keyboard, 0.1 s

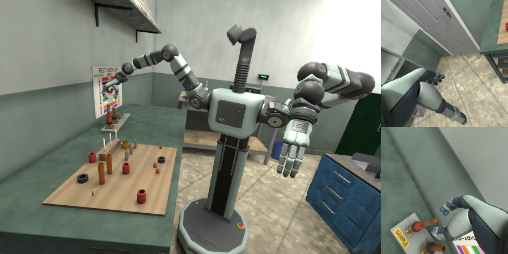R -459 235 1030, -1 100 -1, -96 -1 -27, 37, tips 13 14 104, 20 64 105, 5 64 106, -8 34 55. L 272 213 395, 0 100 0, 50 0 87, 81, tips 13 10 103, 18 -89 104, 3 -89 105, -11 -90 102. Base. Camera 455, 4 34 94, 99 -11 0

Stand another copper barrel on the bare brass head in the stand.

R> d8 f4 s22
